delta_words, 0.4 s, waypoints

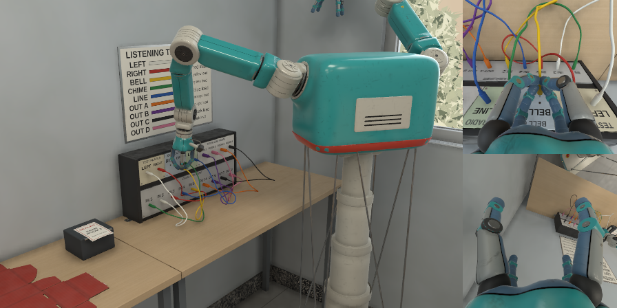R 403 -33 1952, -13 98 12, -91 -7 -40, 126, tips 0 -73 123, 72 0 123, 0 72 123, -72 0 123. L -189 527 1593, -11 99 12, 6 13 -99, 5, tips 0 7 121, 8 0 122, 0 -11 124, -13 0 124. Base. Camera 1485, 0 29 96, 100 1 0

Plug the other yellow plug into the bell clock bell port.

R right 0 tipaway 0m500500500 L left 9 up 1 away 8 cw 1 close 5t500484489i475500481m500531477r530500478 B499500501
